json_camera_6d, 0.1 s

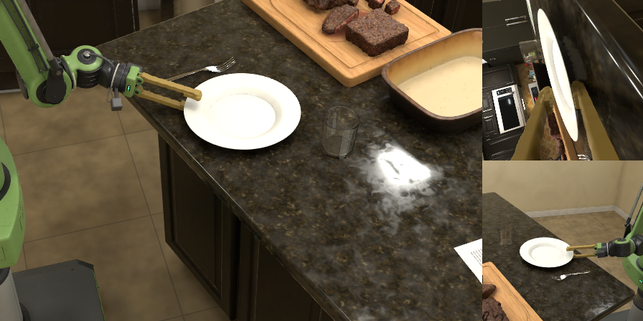R -112 -137 1852, 95 30 7, -26 67 70, 25. Camera 1223, 2 -72 -69
{"arm": {"position": [-0.112, -0.137, 1.852], "rotation": [-0.164, 0.683, -0.711, -0.261, 0.666, 0.699], "gripper": 0.025}}

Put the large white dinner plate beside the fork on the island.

{"arm": {"position": [-0.117, -0.138, 1.853], "rotation": [-0.164, 0.684, -0.711, -0.265, 0.664, 0.699], "gripper": 0.025}}
